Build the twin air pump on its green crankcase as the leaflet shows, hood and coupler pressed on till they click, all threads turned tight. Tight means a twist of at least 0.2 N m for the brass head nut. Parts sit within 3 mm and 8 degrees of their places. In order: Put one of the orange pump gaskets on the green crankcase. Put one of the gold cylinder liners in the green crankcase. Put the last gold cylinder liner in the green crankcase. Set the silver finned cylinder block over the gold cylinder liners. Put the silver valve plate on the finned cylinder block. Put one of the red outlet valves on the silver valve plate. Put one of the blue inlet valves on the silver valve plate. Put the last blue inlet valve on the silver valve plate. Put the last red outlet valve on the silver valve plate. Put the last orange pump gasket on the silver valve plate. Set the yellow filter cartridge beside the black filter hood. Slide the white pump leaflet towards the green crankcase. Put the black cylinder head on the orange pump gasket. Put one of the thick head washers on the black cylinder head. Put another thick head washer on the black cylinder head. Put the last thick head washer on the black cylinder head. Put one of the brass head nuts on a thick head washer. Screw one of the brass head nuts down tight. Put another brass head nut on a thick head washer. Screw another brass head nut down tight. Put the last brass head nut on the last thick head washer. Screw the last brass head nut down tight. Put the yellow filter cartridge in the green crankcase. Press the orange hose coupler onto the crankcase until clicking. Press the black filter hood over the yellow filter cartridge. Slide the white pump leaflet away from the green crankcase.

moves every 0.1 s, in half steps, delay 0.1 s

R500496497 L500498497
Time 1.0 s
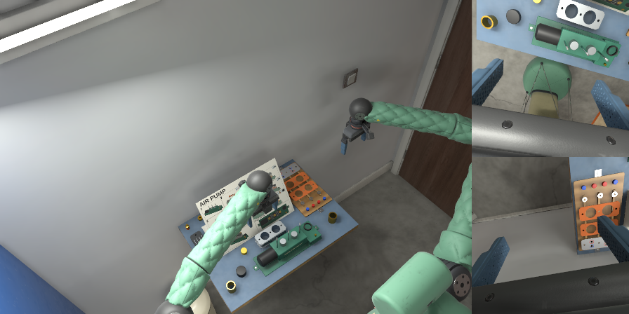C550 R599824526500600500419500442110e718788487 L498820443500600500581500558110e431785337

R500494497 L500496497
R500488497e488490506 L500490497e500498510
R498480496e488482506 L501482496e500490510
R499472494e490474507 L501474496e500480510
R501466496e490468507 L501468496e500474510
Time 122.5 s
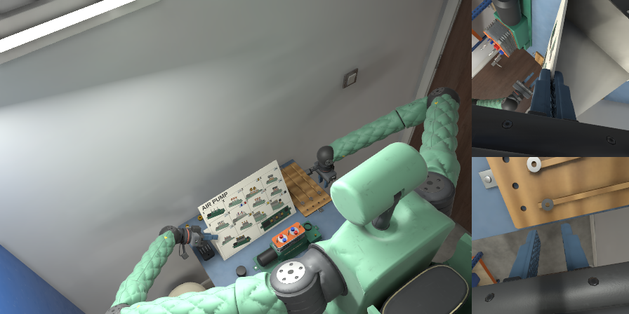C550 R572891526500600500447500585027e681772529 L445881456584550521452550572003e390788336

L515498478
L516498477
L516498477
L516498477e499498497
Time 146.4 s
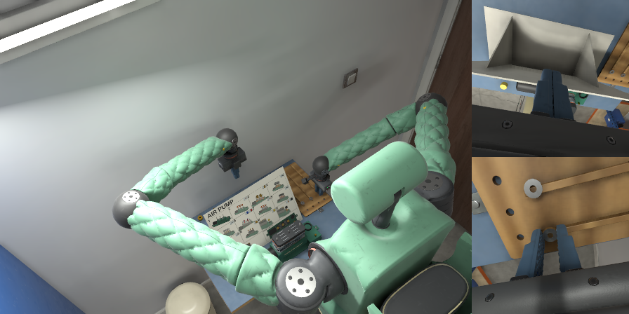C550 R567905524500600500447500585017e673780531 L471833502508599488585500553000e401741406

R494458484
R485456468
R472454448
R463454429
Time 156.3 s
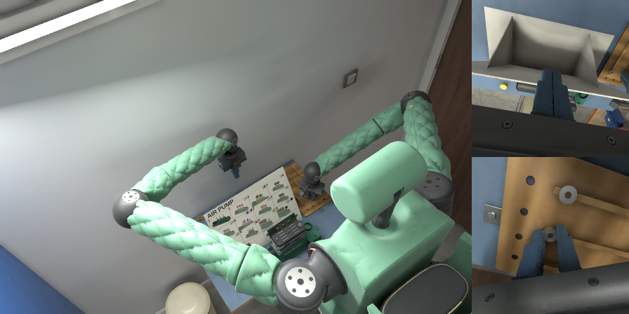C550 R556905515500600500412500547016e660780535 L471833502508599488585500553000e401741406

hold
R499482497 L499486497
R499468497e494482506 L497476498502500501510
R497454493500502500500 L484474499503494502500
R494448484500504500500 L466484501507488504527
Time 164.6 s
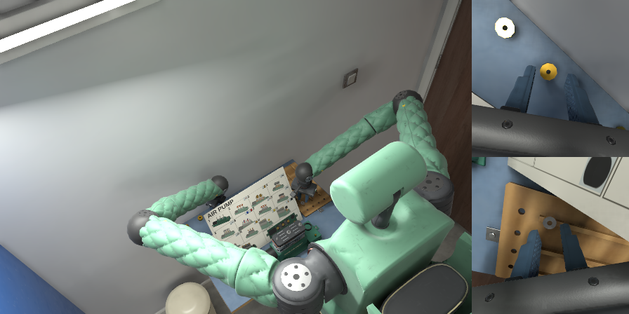C550 R546899511499600500412499547025e652780537 L437897508476596513547500588037e403771407

R498498496
hold
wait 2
R501512496
R502526497
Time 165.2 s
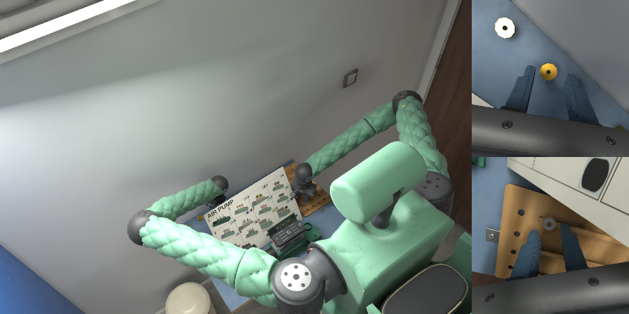C550 R546899511499600500412499547025e652780537 L437897508476596513547500588037e403771407

R501530498
R501520498
R499508497
hold
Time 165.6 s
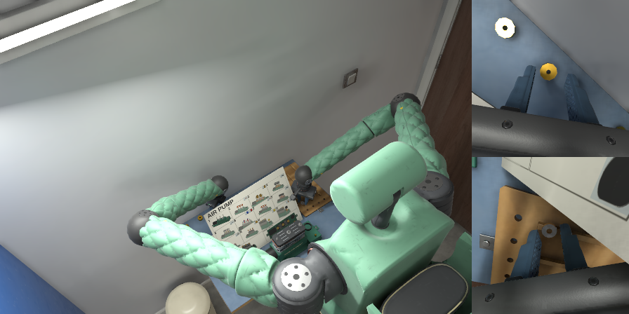C550 R546905511499600500411499547025e650783537 L437897508476596513547500588037e403771407

hold
R501498498500500500497
hold
hold
R499496497501500498497
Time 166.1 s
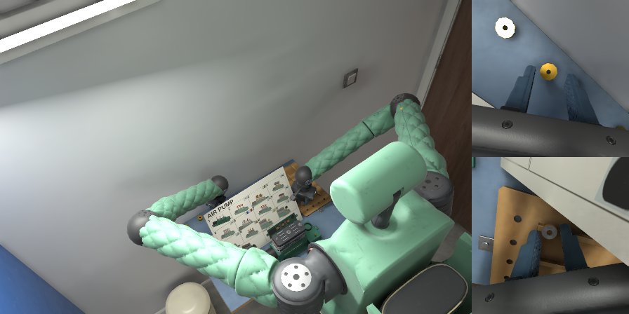C550 R546905511499600500411499547022e650783537 L437897508476596513547500588037e403771407

hold
R499496497500500500497
hold
R501498498500500500497
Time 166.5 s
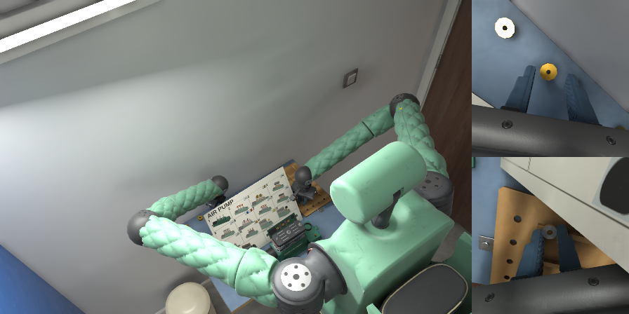C550 R546905511500600500412500547017e650783537 L437897508476596513547500588037e403771407

hold
R501498496500500500497
hold
hold
hold
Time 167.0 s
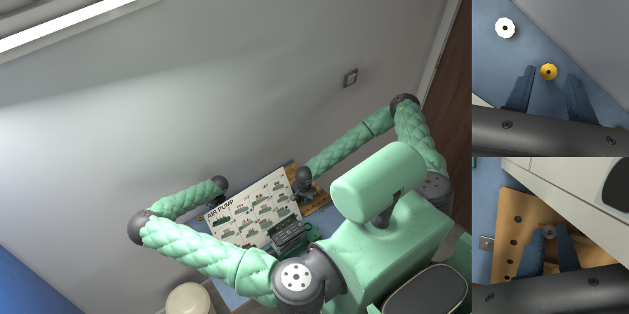C550 R546905510500600500411500547016e650783537 L437897508476596513547500588037e403771407

R501484498e489488505
R501466498e494480506
R498448499
R499438497
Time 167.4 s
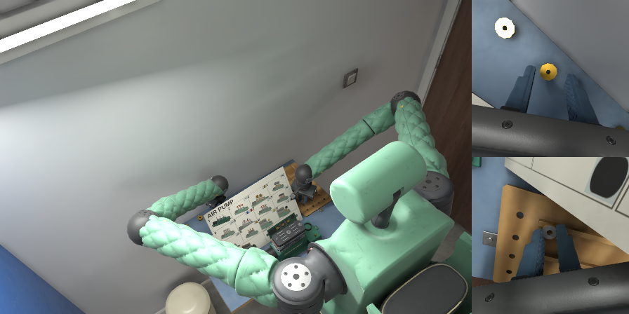C550 R546901510500600500412500547016e650781538 L437897508476596513547500588037e403771407

R499418497
R499402497
R498394492500502500500e507450504
R491392482500504500500e503450507
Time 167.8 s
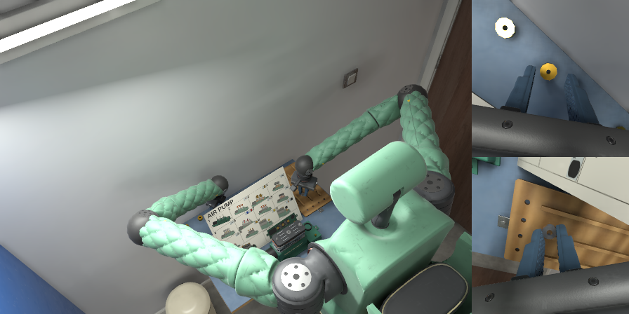C550 R546884510500600500412500547016e655773538 L437897508476596513547500588037e403771407

R477404458500510500500e480468508
R466426436499514497500e455484513
R454452418499518497500e431500516
R448478405500522500500e413518514
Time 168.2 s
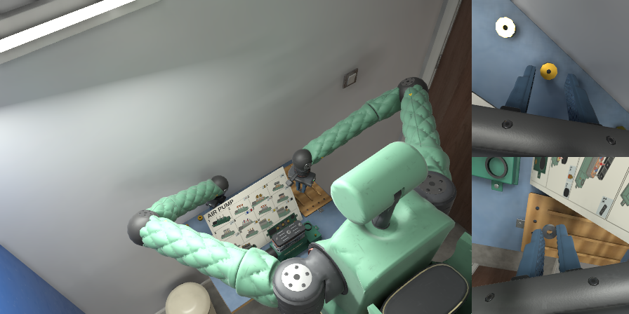C550 R541865501500600500416500553016e653765539 L437896507476596513547500588037e403771407

R446494398500524500500e403530512
R445498398500524500500e396536507
R447498399500522500500
R449500401500522500500
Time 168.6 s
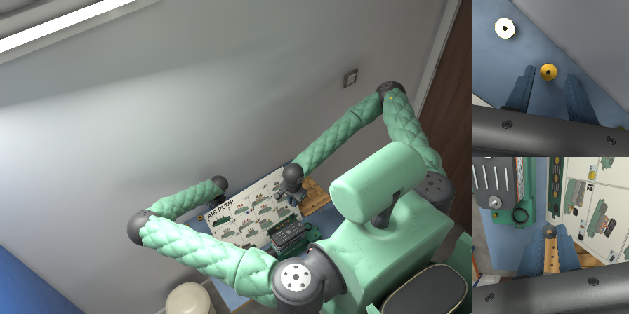C550 R529864481500600500426500567016e634770542 L437897508476596513547500588037e403771407

R447500399500522500500
R447500399499524502500e392544485
R450498406499522502500e399536482
R456502415500520500500
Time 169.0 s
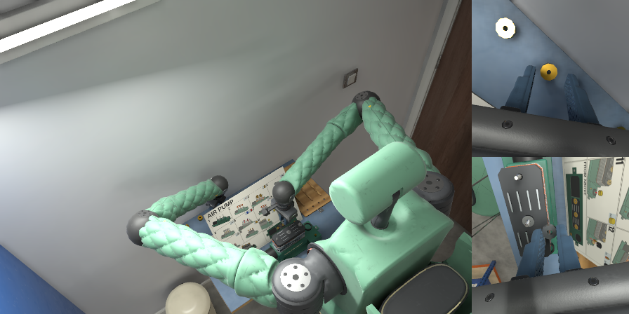C550 R518865460500600500438500579016e612779540 L437897507476596513547500588037e403771407

R467510434500516500500
R478518454499510502500
R490520476
R500520493500502500500
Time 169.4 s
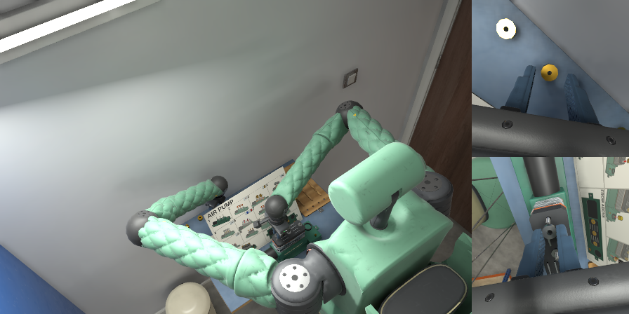C550 R511868447500600500446500584016e596786536 L436897507476596513547500588037e403771407

R504512501
hold
hold
hold
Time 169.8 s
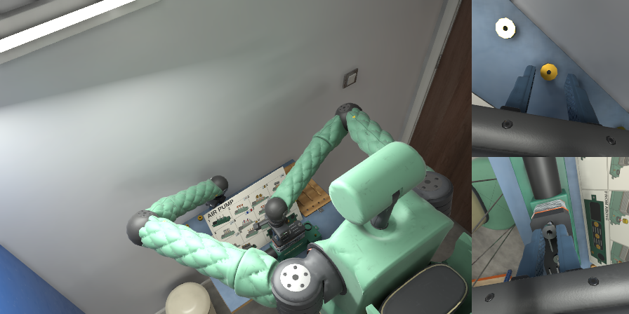C550 R511870447500600500447500585016e595789535 L437897507476596513547500588037e403771407

hold
hold
R507498500
hold
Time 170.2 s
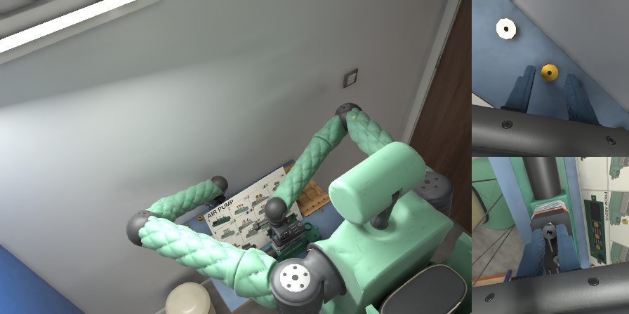C550 R511870447500600500447500585016e595789535 L436897507476596513547500588037e403771407

hold
R503498499
hold
hold
R501502498
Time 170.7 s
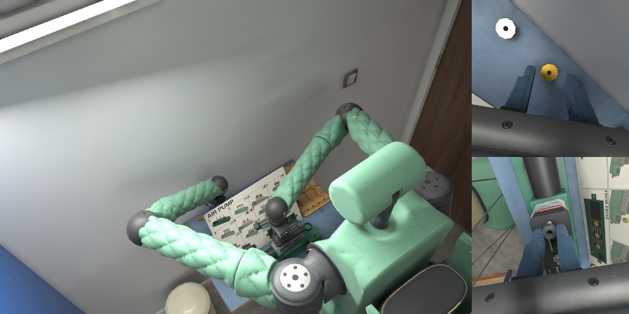C550 R511870447500600500447500585016e596789535 L437897507476596513547500588037e403771407

R503508499
R504512498
R504510498
R503506499
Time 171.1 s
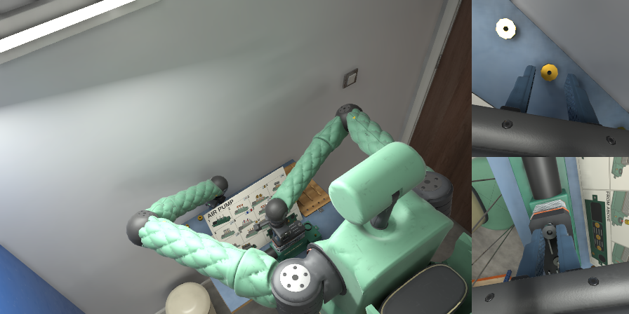C550 R511872447500600500447500585016e596790535 L437897507476596513547500588037e403771407

hold
hold
hold
R502504497
R501512498
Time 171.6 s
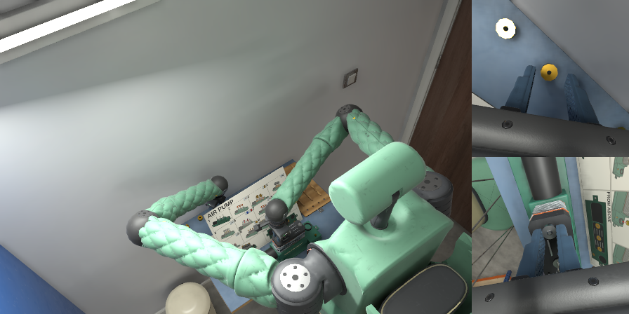C550 R511873447500600500447500585016e596790535 L437897507476596513547500588037e403771407

R503514499
R503508499500500500509
hold
hold
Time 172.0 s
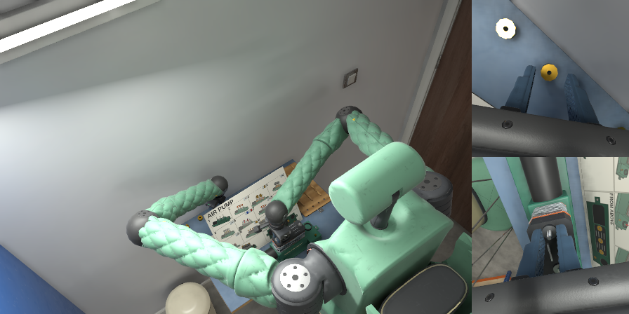C550 R511876447500600500447500585020e596792534 L437897507476596513547500588037e403771407

R503498499
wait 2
L503504499498508499500
L503510499497518498500
L503516499496526495500
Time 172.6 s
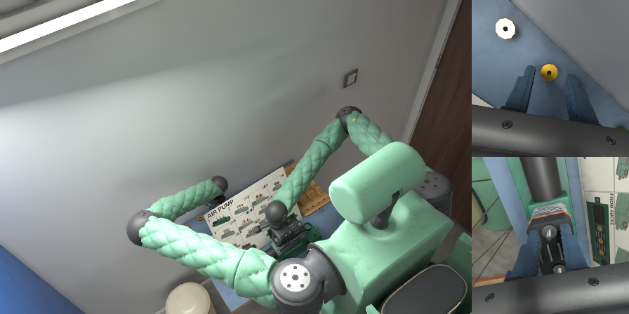C550 R511876447500600500447500585025e596792534 L437897507477596513549500587037e403771407

L503520499496532495500
L503522499496532495500
L504522501496526495500
L503526499498516496500
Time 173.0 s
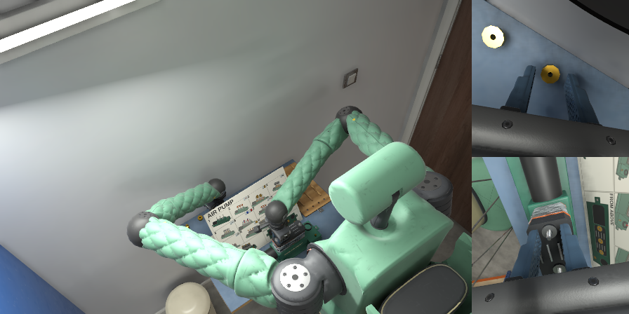C550 R511876447500600500447500585025e596792534 L437902507483597515566500575037e403773407

L504530498
L504518498
hold
hold
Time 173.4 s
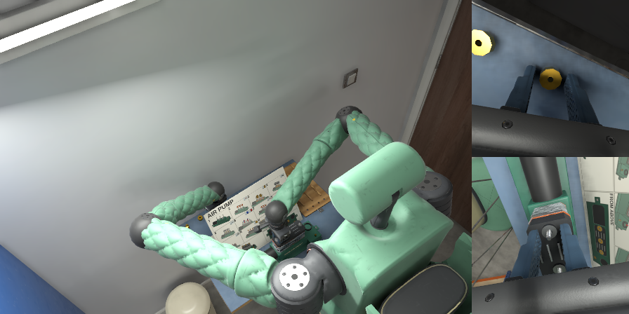C550 R511876447500600500447500585025e596792534 L437908508486598515571500570037e404776407

L501498498500500500496
L501498498
L501496498502500501496
L503496499501500503496
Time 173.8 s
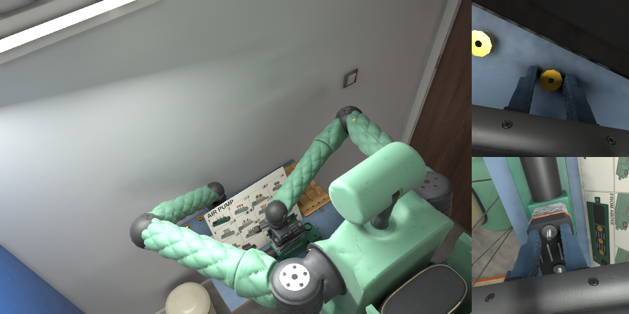C550 R511876447500600500447500585025e596792534 L437908508486598515571499570033e404776407

hold
L503496499500500500496
hold
L502496497500500500496
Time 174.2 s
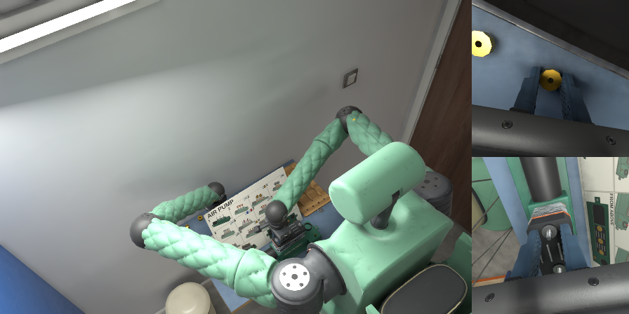C550 R511876447500600500447500585025e596792534 L437908508485598515571500570026e404776407

hold
L503496499500500500496
L503496499500500500505
hold
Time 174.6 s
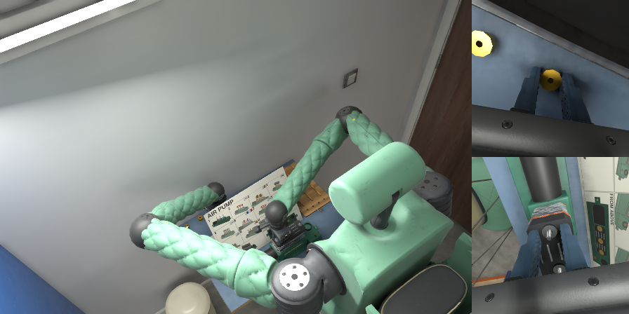C550 R511876447500600500447500585025e596792534 L437908508486598515571500570025e404776407

hold
hold
R504486498 L503482499
R504472501 L503466499e504486512
R507460507502498501500 L503450499
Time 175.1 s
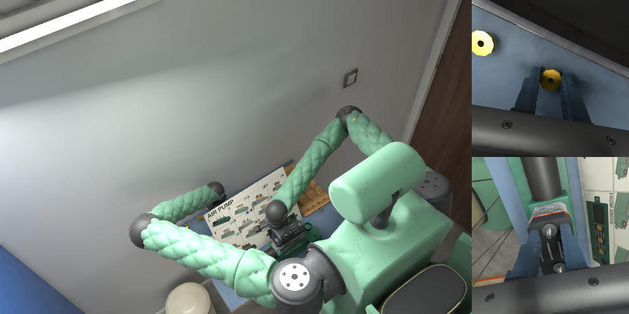C550 R511874447500600500447500585025e596792534 L437906508486598515571500570025e404775407

R513456521502496501503 L504438498
R525460548501490498500 L503420499
R537470573502484497505e567442526 L503406499
R543478589505482496500 L503398499
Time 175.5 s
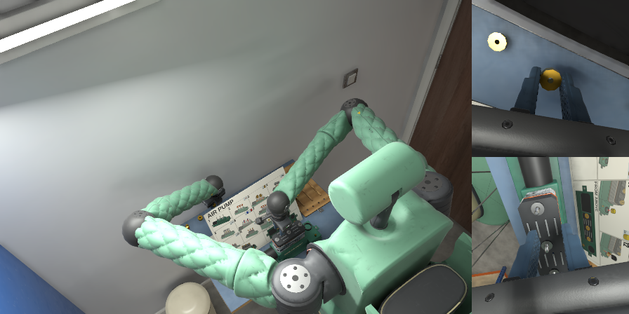C550 R514866455501600501443500582030e601785537 L437892508486598515571500570025e401767405

R546478596505482496503 L503392499
R547476599503480495500 L503388499e492442490
R546476596502480497500 L504388498
R545478598505480496500e582452507 L510390492499492502500
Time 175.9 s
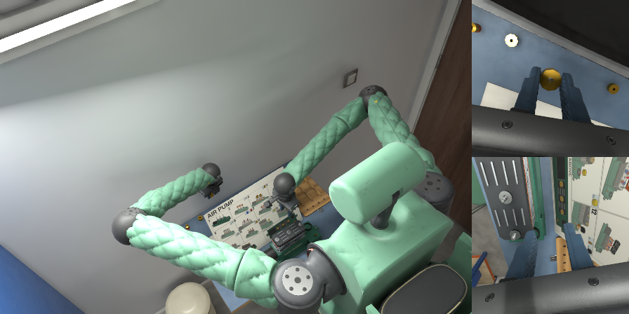C550 R523862475503600504432499573033e618773542 L437870508486598515571499570025e398755400

R548478597505482496504e578452502 L518394488500484500500
R547480599505480496500e578456499 L533398479500470500500
R546484596505480496500e573466496 L550412469498456499500
R545488598505480496500e565472493 L561428459498444499500
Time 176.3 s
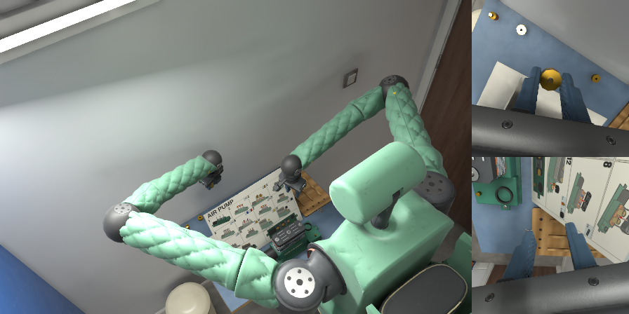C550 R534858498505600508421499561037e640761542 L443847503483598512556500583025e397740396

R546492601505482496504e563474492 L569444455500438500500
R545496598505482496500 L572462454500436500500
R545500598505480496500 L572472454498434499500
R545504598506480499500 L570478453498434499500
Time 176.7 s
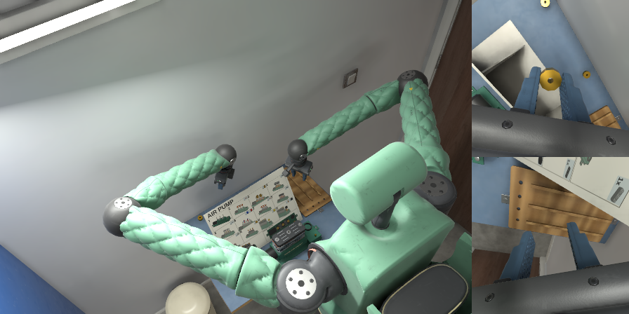C550 R542857517506599511414499551041e651757540 L456838495480598504519499598025e398737397

R545510598506480499500 L570484450500434500500
R543514597507480497500e533494491 L570490450500434500500e517506536
R542518596507480497500e524496492 L571496451500434500500
R538522593507480497500e522504493 L566502455500434500500
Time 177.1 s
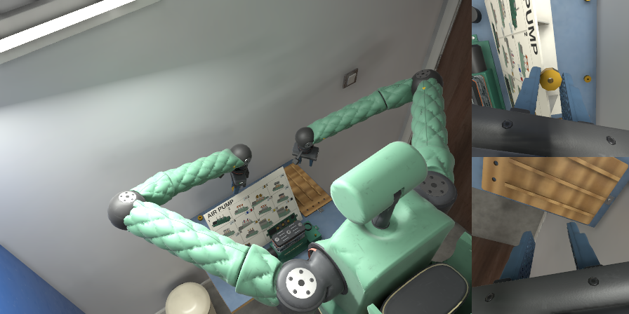C550 R552860538505599515407499537041e664755537 L471836486480598494471500596025e400737402

R540526594506480499500e522508493 L567508454498434499500
R540530594506480499500e512504496 L566512455500434500500
R542536591506480499500 L567524454500434500500
R538528591507480500500 L565522457501434498500e513532528
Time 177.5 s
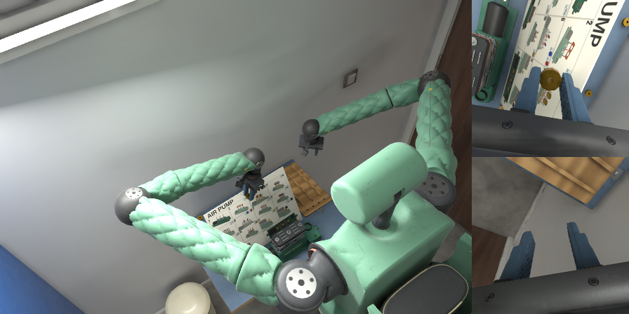C550 R560867559504598519403499523041e670755535 L485839477484598485430499571025e403740408

R541530590508482498500e501516498 L565528457501436498500
R541534593507482497500e497520501 L565538457500434500500
R540538587506482499500e491522503 L565546457500434500500
R535528584506482499500 L562540462500436500500
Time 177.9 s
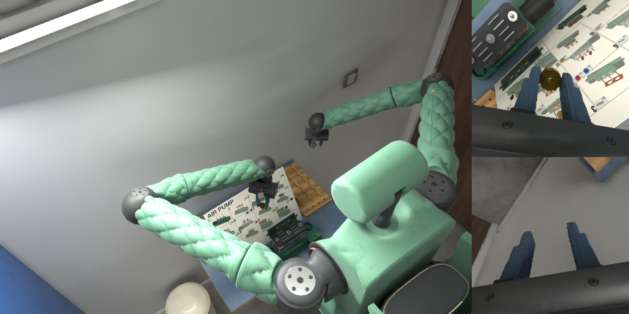C550 R569875578502597523400499510041e674757534 L499846469493598480405499532025e405747413

R535526581506482499500 L563542460501434498500
R529524565506486499500 L563544460501434498500e512554515
R521516548506490499500 L563544460500434500500
R510506524503494499500 L561540464500438500500
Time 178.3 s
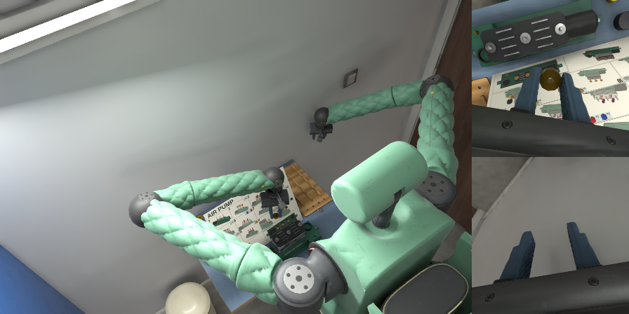C550 R576881595499596527400500498041e674760533 L512855461503598479401500484025e406758415

L554538466501444498500
R499496497 L541538472501456498500
L528538480500470500500
L515532488
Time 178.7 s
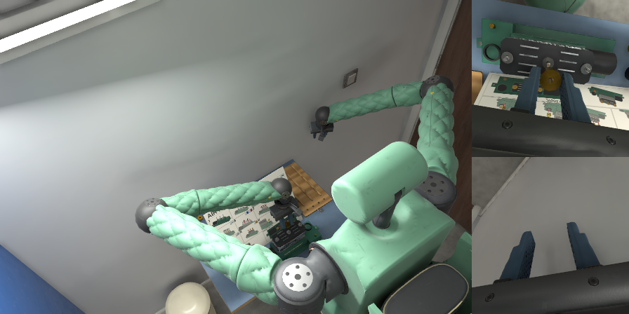C550 R577882597499596527400500496041e674760533 L523864455510598482413500450025e408769416

L505524496500496500500
L498512499
hold
hold
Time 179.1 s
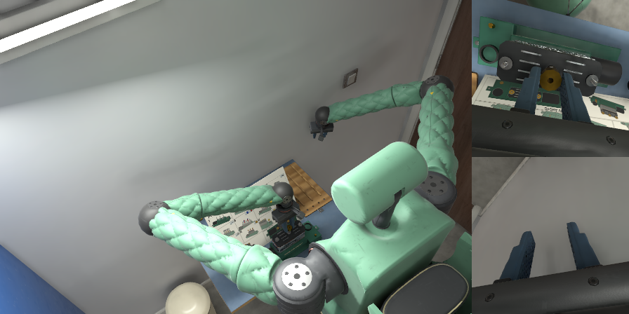C550 R576882597499596527400500496041e674760533 L524869455511598482415500447025e409774417

hold
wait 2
R497496493 L498498496
hold
L499498494
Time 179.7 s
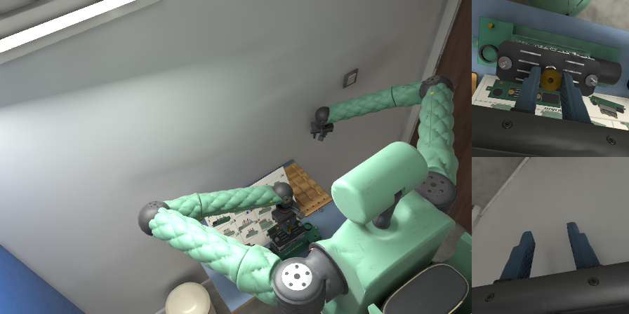C550 R576882596499596527400500496041e674760533 L524869455511598482415500447025e409774417

hold
hold
L498504496
L497508498e505504503
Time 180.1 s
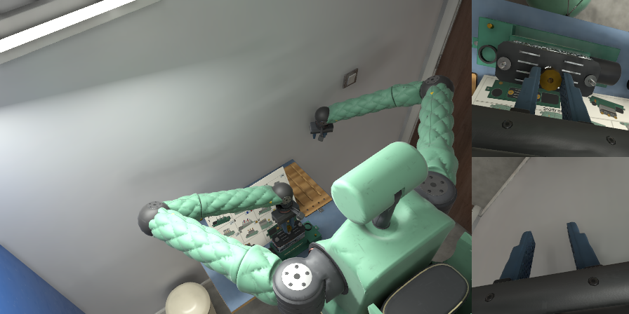C550 R576882596499596527400500496041e674760533 L524869455511598482415500447025e409774416

L498512496e505506503
L499510497e503508502
R499496497 L499512497e505512503
L499510497e504506505
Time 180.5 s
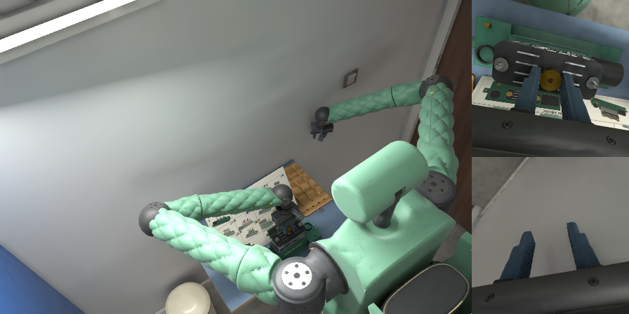C550 R576882596499596527400500496041e673760533 L523872455511598482415500447025e409775416

L499506497
hold
hold
L498498496500500500510
L498498496500500500509
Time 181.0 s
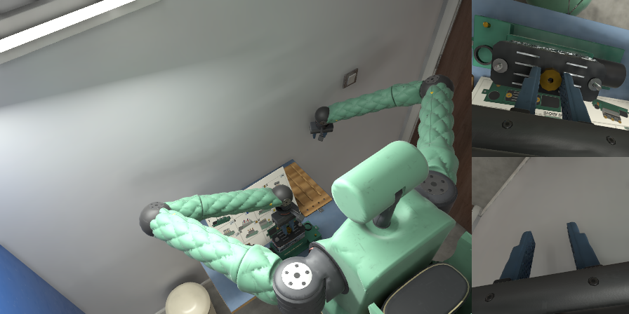C550 R576881596499596527400500496041e673760533 L523873455511598482415500447025e410775417

hold
hold
L501498498503500502500
L501500498510500507500
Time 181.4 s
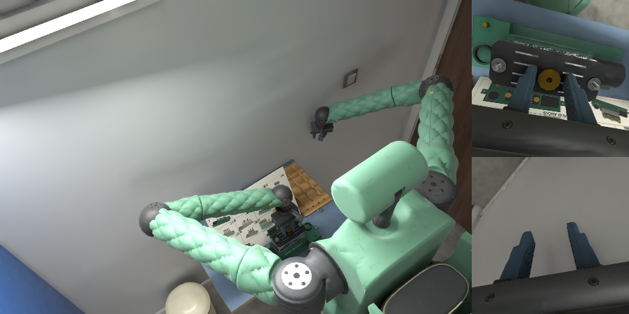C550 R576881596499596527400500496041e673760534 L523873455511598482415500447034e409775416

L499500497516500508500
L501498496519500511500
L499498497519500511500
L499498497517500511500
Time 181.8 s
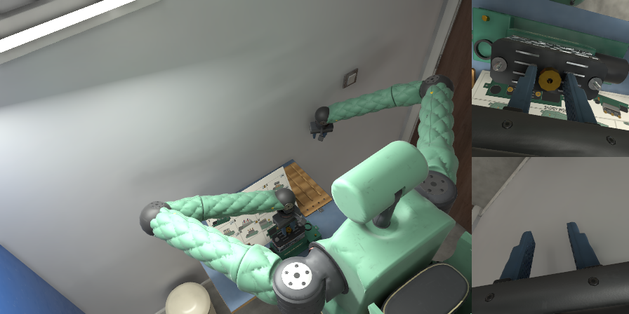C550 R576881596499596527400500496041e674760533 L523873455505600492415500447034e410775417

L499498497512500508500
L499498497
hold
hold
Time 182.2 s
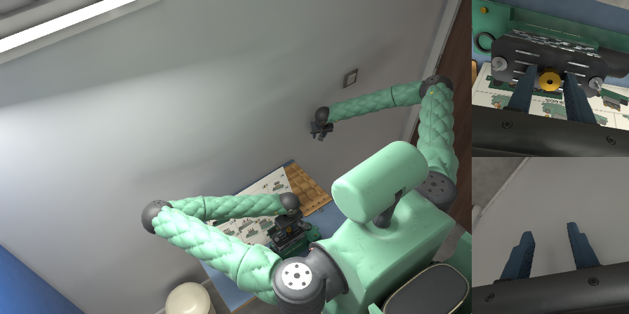C550 R576881596499596527400500496041e673760534 L523873455500600500415500447034e411776419

L499498497500500500496
hold
L499498497500500500496
L499498497500500500496
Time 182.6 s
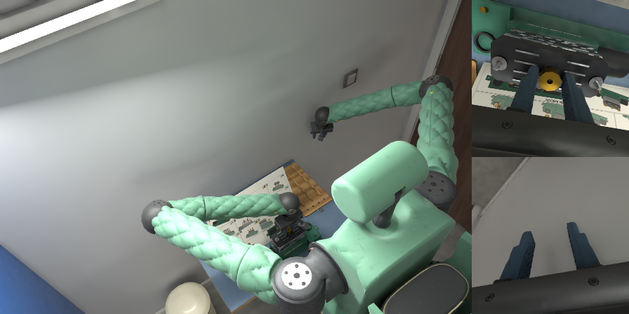C550 R576881596499596527400500496041e673760534 L523873455500600500415500447030e411776419

hold
L499498497501500498496
hold
L501498496500500500496
hold
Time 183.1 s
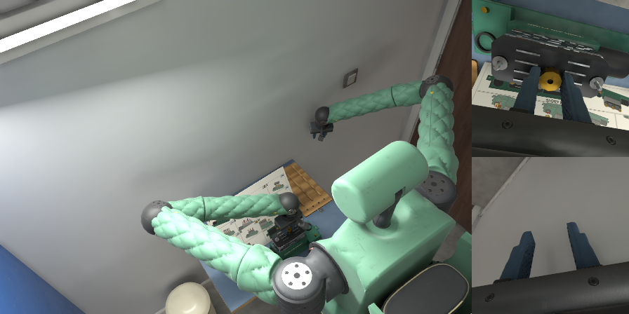C550 R576881596499596527400500496041e673760533 L523873455501600500415501447026e411776418

L499498497500500500496
L499498497500500500505
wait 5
L498498496500544500490e509472518
L498498496500588500500e515444534
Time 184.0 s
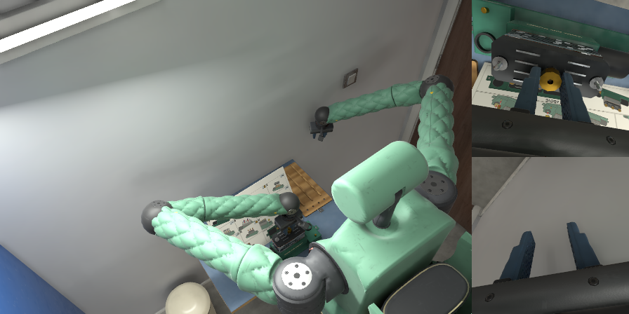C550 R576881596499596527400500496041e673760534 L523873455500600500415500447025e411776419

L498498496500608500500
L499498497502610501500e520438538
L498498496502612501500
L498498496502612501500e528432541
